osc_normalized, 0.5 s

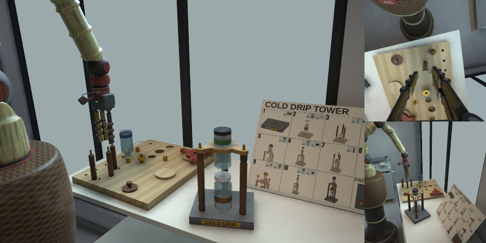R 437 145 998, 0 0 -100, -8 100 0, 42. Base. Camera -122 -916 1403, 64 71 -29, 73 -68 -4

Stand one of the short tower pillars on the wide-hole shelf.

[-0.003, 0.012, -0.022, -0.002, 0.003, 0.003, 0.36, 0.000, 0.000, 0.000]
